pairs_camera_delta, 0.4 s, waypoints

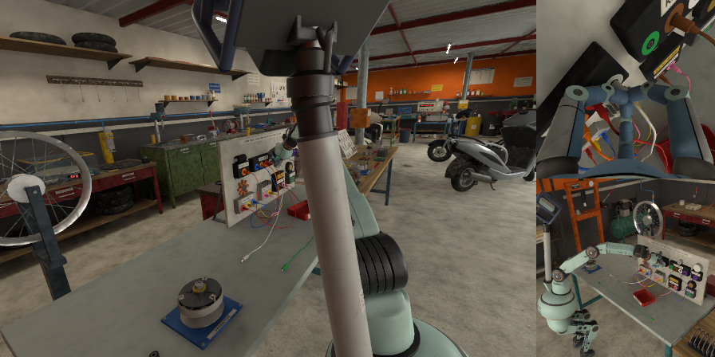R 34 -88 1307, -40 47 79, 77 63 2, 1, tips 0 -5 129, 8 5 133, -9 6 132. Base. Camera 1333, -5 -96 -28

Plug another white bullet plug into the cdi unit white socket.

position x=+2 y=+3 z=-2 rotation rx=+0.2 ry=-0.4 rz=+0.4 grip=-1 thumb thumb_x=+0 thumb_y=+3 thumb_z=-2 index index_x=-12 index_y=-8 index_z=-9 middle middle_x=+12 middle_y=-8 middle_z=-8
